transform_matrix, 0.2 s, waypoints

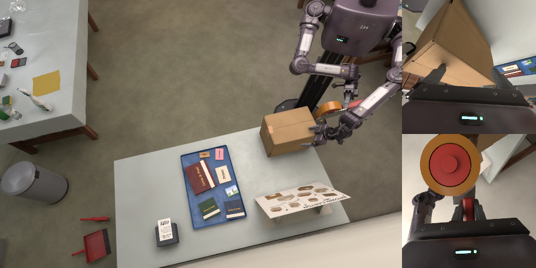R 417 135 316, 96 13 -27, -30 38 -87, 22. L 640 -5 248, -5 -58 -81, 100 -7 -1, 109. Base. Camera 1377 -203 1492, -36 -28 -89, -43 90 -10
right matrix: 0.008 -0.296 0.955 0.417 -0.915 0.383 0.126 0.135 -0.403 -0.875 -0.268 0.316; gripper: 0.022
left matrix: 0.052 0.997 -0.054 0.640 0.811 -0.074 -0.581 -0.005 -0.583 -0.014 -0.812 0.248; gripper: 0.109
base: 0.000 0.000 0.000

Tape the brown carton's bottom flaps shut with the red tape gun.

right matrix: 0.013 -0.282 0.959 0.421 -0.925 0.360 0.118 0.132 -0.379 -0.889 -0.256 0.296; gripper: 0.000
left matrix: 0.062 0.997 -0.042 0.640 0.818 -0.075 -0.570 -0.004 -0.572 0.001 -0.820 0.241; gripper: 0.110
